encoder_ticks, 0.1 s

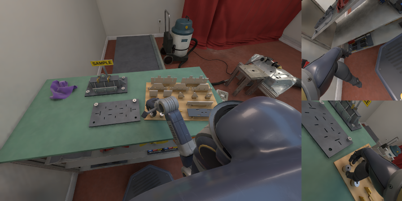R joints -8 -4 12 121 4 -79 -4, 412 -209 919, 0 0 -100, 100 2 0, 33, tips 16 23 124, 23 71 125, 6 71 125, -10 40 66, -21 39 59. L joints -26 -31 8 37 17 30 4, 91 271 522, 0 0 -100, -100 0 0, 96, tips 15 12 123, 21 -106 124, 4 -106 125, -13 -107 122, -28 -104 102. Torso joints 651. Base. Head -28 52. Camera 97 -35 1505, 54 -29 -79, -47 -88 0
1955,2002,2184,3421,2090,1144,2001,33,16,23,124,23,71,125,6,71,125,-10,40,66,-21,39,59,1751,1692,2135,2467,2237,2393,2091,96,15,12,123,21,-106,124,4,-106,125,-13,-107,122,-28,-104,102,651,0,0,2048,1729,2644

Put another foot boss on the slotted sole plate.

1956,1994,2184,3411,2092,1160,1999,33,15,23,124,23,70,125,6,71,125,-10,40,66,-21,39,59,1751,1691,2135,2467,2237,2393,2091,96,15,12,123,21,-106,124,4,-106,125,-13,-107,122,-28,-104,102,651,0,0,2048,1731,2644
